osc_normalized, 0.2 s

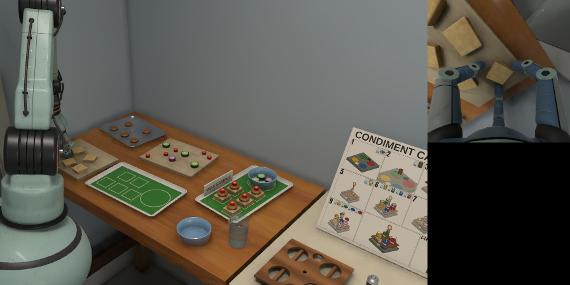R 253 331 828, 0 0 -100, -23 97 1, 55, tips 0 -36 146, 31 18 146, -30 18 146. Base. Camera -595 -939 1663, 71 51 -48, 60 -80 3

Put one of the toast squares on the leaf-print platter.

[-0.003, 0.000, 0.020, 0.000, 0.000, 0.000, 0.34, 0.000, 0.013, 0.003, -0.012, -0.006, 0.000, 0.012, -0.007, 0.000, 0.000, 0.000, 0.000]
